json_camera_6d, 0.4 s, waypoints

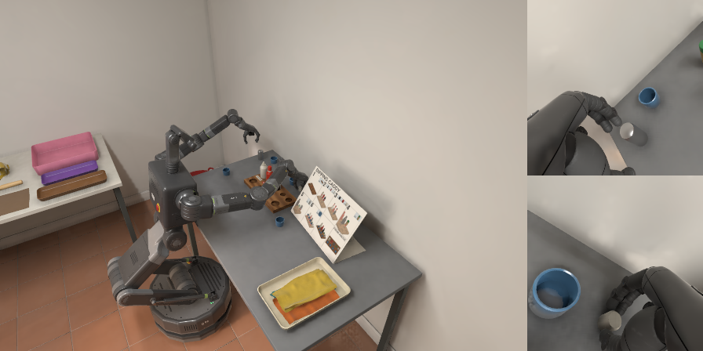R 222 73 2055, 2 82 58, 93 -23 29, 25, tips 16 28 123, 24 69 125, 7 68 124, -10 40 65, -21 39 59. L -80 -227 2236, 4 81 58, -94 23 -26, 53, tips 15 -13 124, 24 -81 125, 6 -81 125, -10 -40 66, -21 -39 60. Base. Camera 1281, -2 -81 -58
{"right": {"position": [0.222, 0.073, 2.055], "rotation": [-0.375, -0.528, 0.762, 0.927, -0.235, 0.293], "gripper": 0.025, "thumb": [0.016, 0.028, 0.123], "index": [0.024, 0.069, 0.125], "middle": [0.007, 0.068, 0.124], "ring": [-0.010, 0.040, 0.065], "little": [-0.021, 0.039, 0.059]}, "left": {"position": [-0.080, -0.227, 2.236], "rotation": [0.340, 0.536, -0.772, -0.940, 0.225, -0.258], "gripper": 0.053, "thumb": [0.015, -0.013, 0.124], "index": [0.024, -0.081, 0.125], "middle": [0.006, -0.081, 0.125], "ring": [-0.010, -0.040, 0.066], "little": [-0.021, -0.039, 0.060]}, "base": [0.000, 0.000, 0.000]}

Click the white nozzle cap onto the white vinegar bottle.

{"right": {"position": [0.222, 0.072, 2.055], "rotation": [-0.376, -0.528, 0.762, 0.926, -0.236, 0.294], "gripper": 0.019, "thumb": [0.015, 0.030, 0.124], "index": [0.024, 0.063, 0.126], "middle": [0.007, 0.064, 0.125], "ring": [-0.010, 0.040, 0.066], "little": [-0.021, 0.039, 0.060]}, "left": {"position": [-0.081, -0.227, 2.236], "rotation": [0.337, 0.539, -0.772, -0.941, 0.224, -0.254], "gripper": 0.053, "thumb": [0.015, -0.013, 0.124], "index": [0.024, -0.080, 0.125], "middle": [0.006, -0.081, 0.125], "ring": [-0.010, -0.040, 0.066], "little": [-0.021, -0.039, 0.060]}, "base": [0.000, 0.001, 0.001]}
